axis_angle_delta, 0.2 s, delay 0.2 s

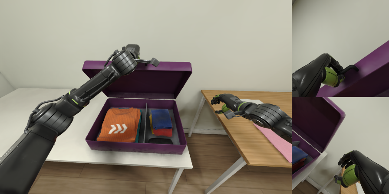R 555 -373 306, 47 3 -88, 88 8 47, 34, tips 15 22 125, 21 71 125, 4 71 125, -12 72 122, -27 73 109. L 681 47 512, 72 -1 -70, -70 4 -72, 0, tips 15 -35 124, 21 -49 124, 4 -49 124, -13 -50 122, -28 -50 109. Base. Head 0 36. Camera 115 -2 697, 81 0 -59, 0 -100 0

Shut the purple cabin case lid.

right position: -0.1 0.0 0.0; rotation: -0.59 -0.73 -0.36 0.1; gripper: 3.4; thumb: 0.0 0.0 0.0; index: 0.0 0.0 0.0; middle: 0.0 0.0 0.0; ring: 0.0 0.0 0.0; little: 0.0 0.0 0.0
left position: -3.9 0.1 -1.6; rotation: -0.92 0.39 -0.01 0.8; thumb: 0.4 -2.7 -1.2; index: 0.0 0.4 -0.2; middle: 0.0 0.1 0.0; ring: 0.1 0.3 -0.1; little: 0.1 0.1 0.0
base: 0.0 0.0 0.0
head: 0.0 0.1
